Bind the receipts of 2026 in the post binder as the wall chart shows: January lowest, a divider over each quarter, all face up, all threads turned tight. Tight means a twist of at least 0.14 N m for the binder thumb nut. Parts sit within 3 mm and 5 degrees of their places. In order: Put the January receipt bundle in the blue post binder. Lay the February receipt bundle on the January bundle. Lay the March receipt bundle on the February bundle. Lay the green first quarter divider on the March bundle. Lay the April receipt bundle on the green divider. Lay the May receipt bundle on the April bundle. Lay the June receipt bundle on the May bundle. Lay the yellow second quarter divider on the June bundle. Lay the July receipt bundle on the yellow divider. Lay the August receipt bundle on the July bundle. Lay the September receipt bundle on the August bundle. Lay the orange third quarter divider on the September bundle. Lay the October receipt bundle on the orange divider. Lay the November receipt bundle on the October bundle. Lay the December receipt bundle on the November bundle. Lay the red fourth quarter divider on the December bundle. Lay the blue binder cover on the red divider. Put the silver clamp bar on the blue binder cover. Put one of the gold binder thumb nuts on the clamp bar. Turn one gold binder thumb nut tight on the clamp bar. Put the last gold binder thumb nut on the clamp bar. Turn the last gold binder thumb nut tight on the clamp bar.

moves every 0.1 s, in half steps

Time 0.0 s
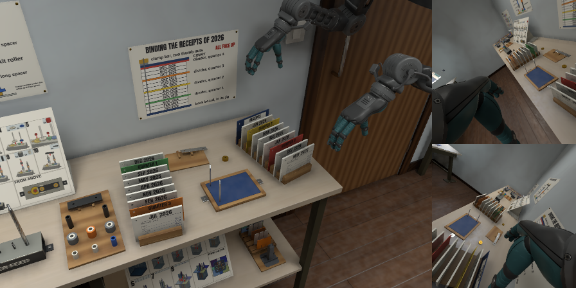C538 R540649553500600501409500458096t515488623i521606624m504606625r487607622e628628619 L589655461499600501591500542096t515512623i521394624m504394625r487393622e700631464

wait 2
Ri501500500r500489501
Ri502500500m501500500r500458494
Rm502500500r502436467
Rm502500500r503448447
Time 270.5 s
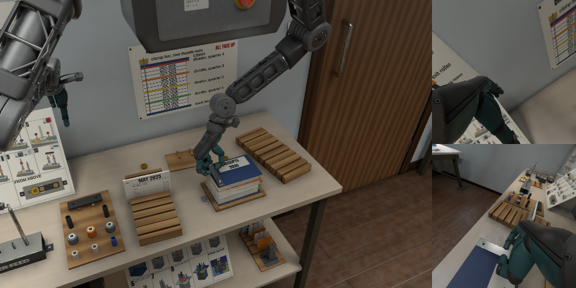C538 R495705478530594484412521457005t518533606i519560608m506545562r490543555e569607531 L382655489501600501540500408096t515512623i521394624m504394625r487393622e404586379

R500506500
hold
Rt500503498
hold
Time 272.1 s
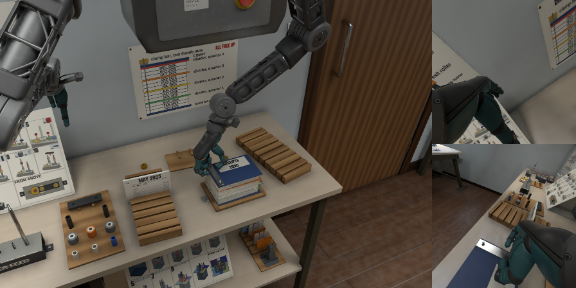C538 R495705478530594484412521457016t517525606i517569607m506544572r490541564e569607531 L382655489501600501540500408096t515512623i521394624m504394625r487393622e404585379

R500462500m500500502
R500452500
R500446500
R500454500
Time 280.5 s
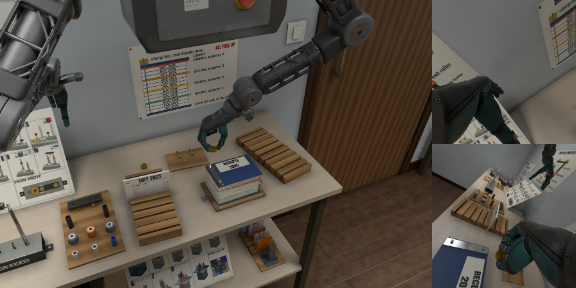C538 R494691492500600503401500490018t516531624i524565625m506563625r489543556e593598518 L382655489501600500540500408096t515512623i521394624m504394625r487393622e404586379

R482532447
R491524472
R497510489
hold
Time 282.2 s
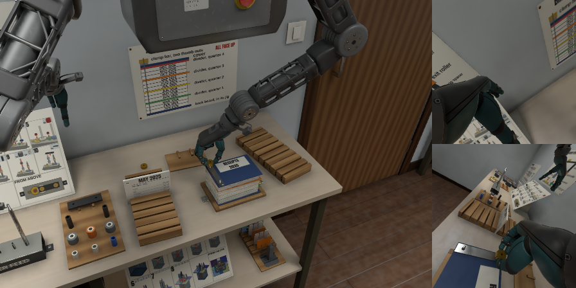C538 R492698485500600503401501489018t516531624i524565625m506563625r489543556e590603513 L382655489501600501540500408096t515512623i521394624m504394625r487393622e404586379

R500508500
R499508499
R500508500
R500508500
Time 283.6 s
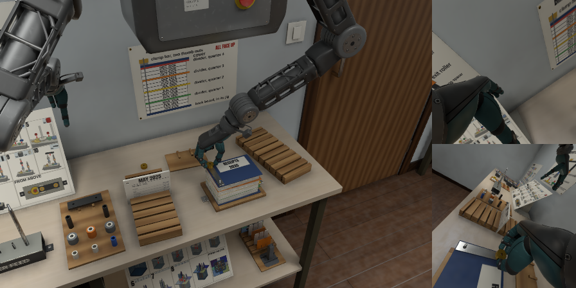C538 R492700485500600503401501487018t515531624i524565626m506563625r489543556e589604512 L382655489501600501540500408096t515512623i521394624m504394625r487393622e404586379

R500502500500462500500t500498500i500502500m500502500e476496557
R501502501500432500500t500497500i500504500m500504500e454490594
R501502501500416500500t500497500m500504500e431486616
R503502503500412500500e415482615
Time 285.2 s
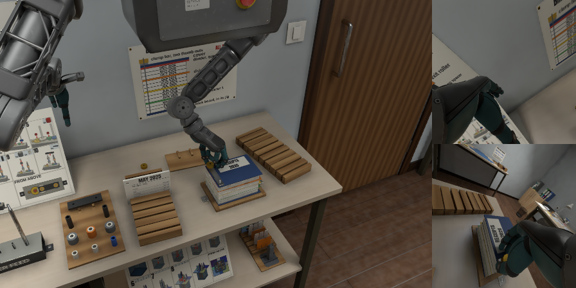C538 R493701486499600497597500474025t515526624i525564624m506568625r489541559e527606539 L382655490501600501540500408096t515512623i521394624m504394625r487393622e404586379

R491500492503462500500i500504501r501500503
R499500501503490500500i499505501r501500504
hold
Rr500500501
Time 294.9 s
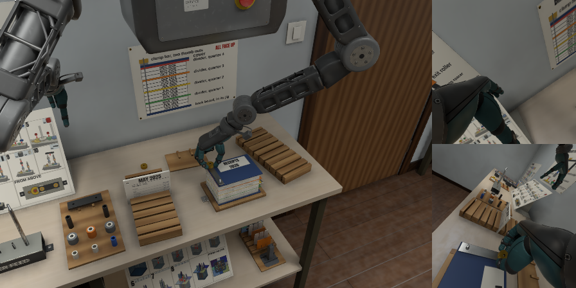C538 R493701484500600502401500489017t517531624i523562624m506565625r489543556e593605492 L381655489501600500540500408096t515512623i521394624m504394625r487393622e404586379

R500498506501496501500t501500500i500499500m501500500
R500498506501474501500t500498500i500502500m501502500e494502547
R500500506501440499500t500496500i500504500m500504500e480506597
R502500504501414499500e465508621
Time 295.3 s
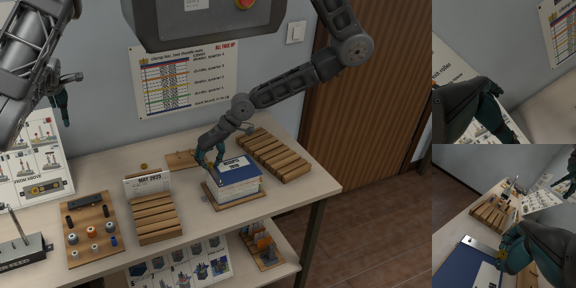C538 R493701485500600503407501464024t517528624i524566625m507568625r489543556e591605500 L382655489501600501540500408096t515512623i521394624m504394625r487393622e404586379

R501500501500404500500e448506627
R504502498499400499500
R506502500499396499500e419506602
R504502498499388499500
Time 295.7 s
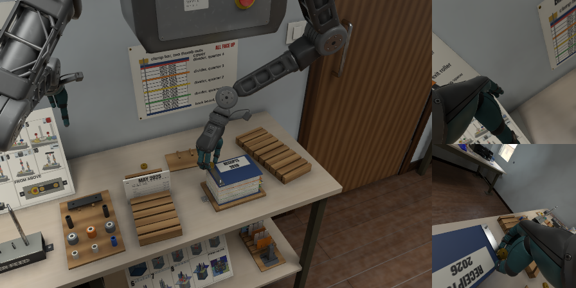C538 R492701485498600503443502418027t517527624i524568625m507569625r489543556e579606523 L381655489501600501540500408096t515512623i521394624m504394625r487393622e404586379

R506500497497382500500i499498500
R508500500497380497500
R514502502498380496500i501494499
R518504504500380494500i501492498
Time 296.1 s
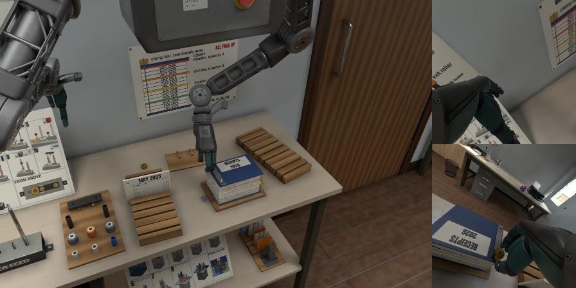C538 R490700484495600499528501404029t517527624i520572625m507569625r489543556e558609533 L381655489500600500540500408096t515512623i521394624m504394625r487393622e404586379

R523504508503380494500i502491498
R527506515503378494500t498501500i504496500m500497500r500498505
R529510522506378494500t498503500i505491501m500495500r501497510
R529512528507378496500t498503500i505499502m500495500
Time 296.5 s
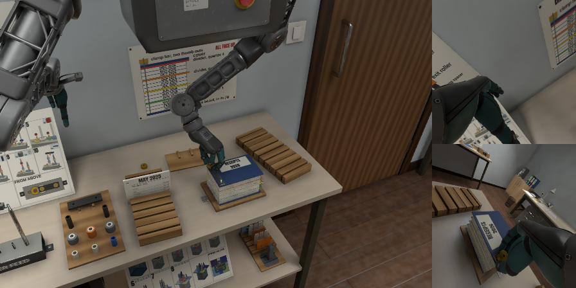C538 R493701485498600498589501454021t516528624i524564625m506564625r490541563e537610535 L382655490501600501540500408096t515512623i521394624m504394625r487393622e404586379

R506502506501408499500t499503500i501504500m500496500
R500500500500452497500t500502499i500500499m500501500
R504500501500516497500t499507498i499497499m500499499r500500499
R506502500500572497500t499510497i499493499m500498499r500500497
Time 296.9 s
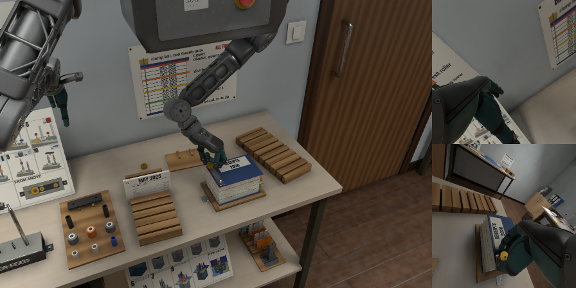C538 R492701485498600498595501470020t515529624i524563625m506564624r490540565e529609534 L381655489501600501540500408096t515512623i521394624m504394625r487393622e404585379

R504500498500606497500t500507499i499497500
R504500498500614497500t501506499r500500497
R503500497500616500500t502506499r500500497e608498500
R503500497500618500500t502507498i500499499m499496499
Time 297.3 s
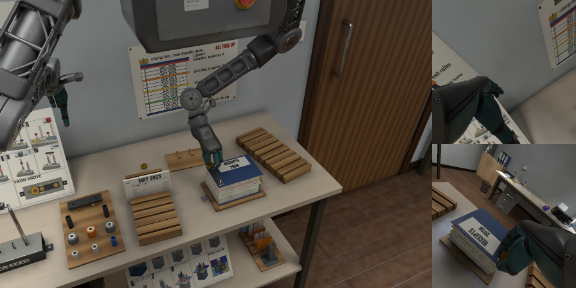C538 R493701485498600500545501411018t515530624i523561625m507565625r490541561e548610535 L382655489501600501540500408096t515512623i521394624m504394625r487393622e404585379

R500500497500618500500r500500497
R499500499500618500500t501507498i500497499m499494498
R497500500500618503500m500494499r500501497
R497500500500618503500
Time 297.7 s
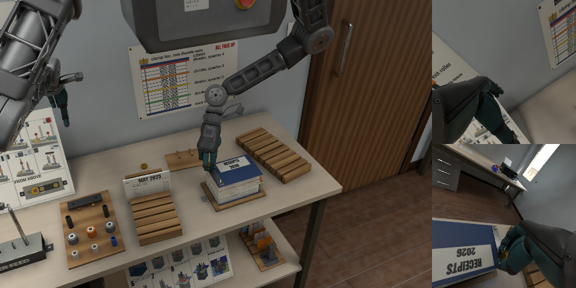C538 R493701484499600501465501406016t516532623i523560624m506566625r490541558e571608529 L382655489501600501540500408096t515512623i521394624m504394625r487393622e404586379

R497498503501612501500
R494498503501604501500m500491497r499501499
R493498504501598501500t499505499
R494498506501596501500r499501499e555494373
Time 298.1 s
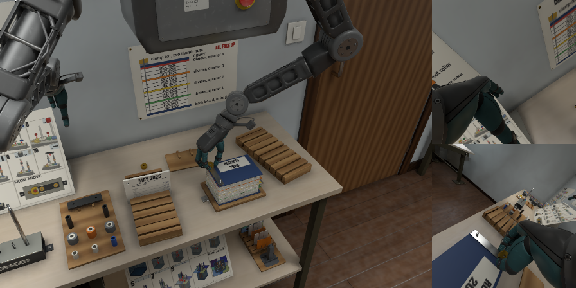C538 R493701484500600501411501454016t517531624i524561624m507565626r490542556e587606511 L382655489501600500540500408096t515512623i521394624m504394625r487393622e404586379

R494498506501592501500t498505499m499493497r500501499e539492366
R497498506501562501500t499502499i500499500m500497499e522494408
R500498506503522500500t500500499i500501500m500501500r500499501
R500498508503472500500t500498499i500503500m500503500r500499501e493502548
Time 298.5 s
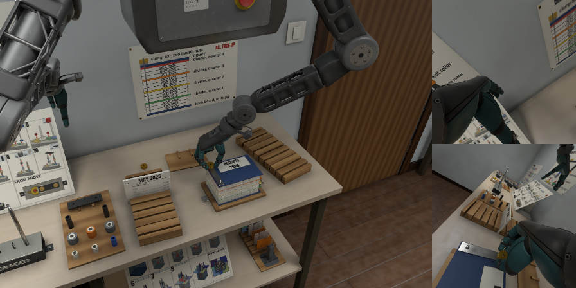C538 R493701484500600502401501485019t517530623i524562625m507566626r490542556e592605494 L381655489501600500540500408096t515512623i521394624m504394625r487393622e404586379

R500500506503432500500t500497500i500504500m500504500e475504601
R502502504501408501500e459506624
R503502500500402500500
R506502500499400499500e430504613
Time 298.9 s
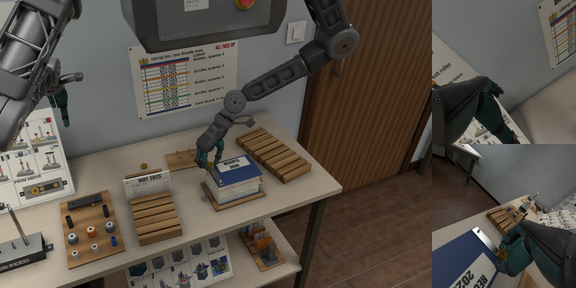C538 R492701485498600503427501432025t517528624i524566625m507569626r490542557e585606515 L382655489501600501540500408096t515512623i521394624m504394625r487393622e404586379

R506500500499394499500
R504500498499386499500i499498499
R507502498499382499500i499496499
R511502500498380496500
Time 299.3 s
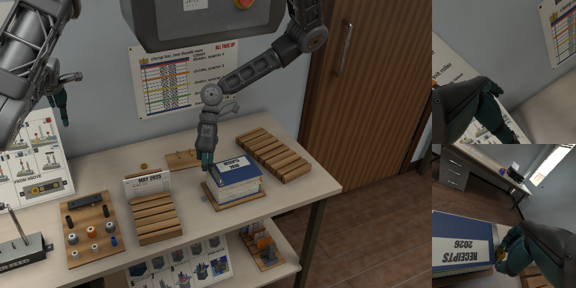C538 R491701485496600502484501401028t517527624i522570625m507569626r490542557e567608531 L381655489500600500540500408096t515512623i521394624m504394625r487393622e404586379

R518502501498380496500i501492498
R521504507500378494500i502491498
R526506511503378494500i503490498
R527508518506378494500t498502501i503495500m499494500r500498509
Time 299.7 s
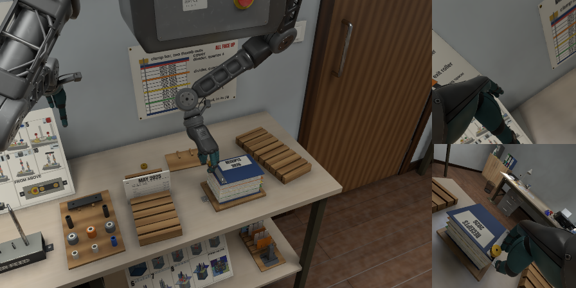C538 R489700482495600497568501427023t517527624i521562623m507569626r490542557e545609535 L381655488500600500540500408096t515512623i521394624m504394625r487393622e404586379

R529510525506378494500i503499501
R513506518503386497500t498503501i501504501m500495500
R501502501501422499500t500502499i500502500m500501500
R504502501503468497500t500506498i500499500m500499500r500500499
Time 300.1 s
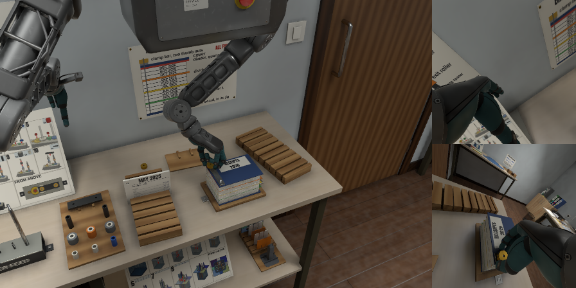C538 R492701484498600498598502481022t515528625i523566625m506563625r490540565e528609534 L381655489501600500540500408096t515512623i521394624m504394625r487393622e404586379

R507502504501532496500t500510497i500495499m500498499r500500497
R506500500500584497500
R507500501499612499500t501510498i500496499m500496499r500500497
R506500500499616499500t502509498r500500497e603500507
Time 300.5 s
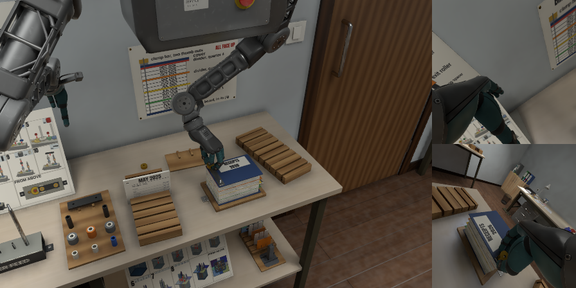C538 R492701485498600499573501431018t514530624i523561624m506564625r490540562e539610535 L381655489501600501540500408096t515512623i521394624m504394625r487393622e404585379

R504500498499618499500
R503500500500618500500m500495499r500501497
R503500500500618500500
R501500499500618500500i499498500r500501497
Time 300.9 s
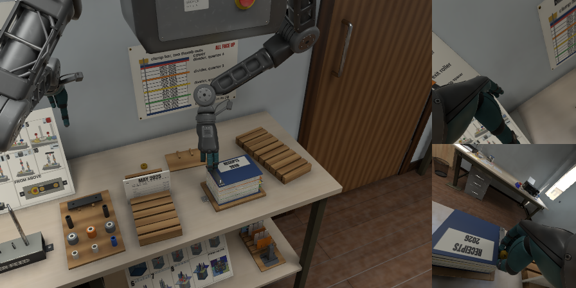C538 R493701485498600500499500400018t515531624i524561624m507565625r490541559e561609533 L382655489501600501540500408096t515512623i521394624m504394625r487393622e404586379

R500500500500618500500
R500500500500616500500
R499498501500610500500m499492497r500501499
R497498503501604501500
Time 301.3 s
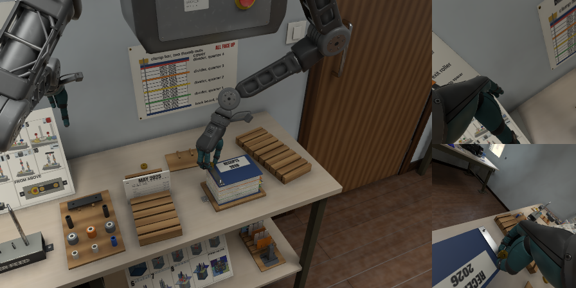C538 R493701484500600501429501430017t516531624i523562625m506565626r490542557e581606521 L382655489501600501540500408096t515512623i521394624m504394625r487393622e404586379

R497498503501598501500
R497498503501594501500e554494371
R497498503501584501500t499505499m500495498r500501499e535492376
R499498504501552501500t500502500i500499500m500499500r500501500
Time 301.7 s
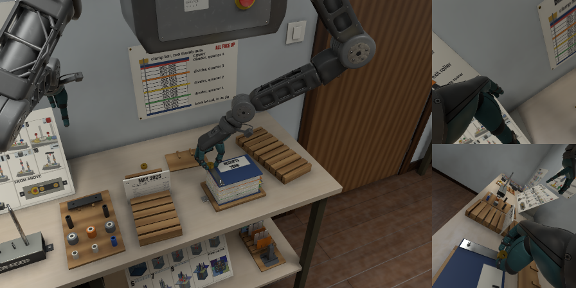C538 R493701484500600501402501479017t517531624i523562625m506564625r490542556e592605498 L382655489501600500540500408096t515512623i521394624m504394625r487393622e404586379

R499498504503512500500t500499500i500501500m500501500r500499500
R500498506503462500500t500497500i500504500m500503500r500499501e490502562
R502500504503426500500t499496500i500504500m500504500e473506610
R503502506500406500500e455504628
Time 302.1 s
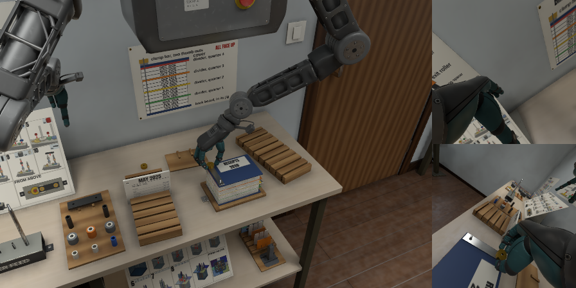C538 R492701485500600503410501456025t517527624i523567625m506568626r490542557e590605504 L382655489501600501540500408096t515512623i521394624m504394625r487393622e404586379

R504502498500402500500i500501500
R506500500499400499500
R506502500499392499500
R504500498497386500500e401512574
